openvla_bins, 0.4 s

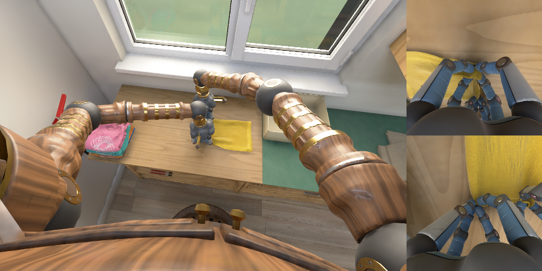R 15 -108 1087, 8 58 81, -81 51 -29, 2, tips 0 -8 183, 22 1 179, 1 14 179, -9 2 183. L 7 17 1025, 11 44 89, -80 57 -18, 15, tips 0 18 174, 14 1 172, -1 -16 173, -14 1 172. Base. Camera 1773, 0 -47 -88

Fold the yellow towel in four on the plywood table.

128 128 128 128 128 128 0 128 144 117 109 128 114 127 109 112 148 128 110 128 128 128 128 128 128 0 128 128 128 127 128 128 128 130 128 130 127 127 128 128 128
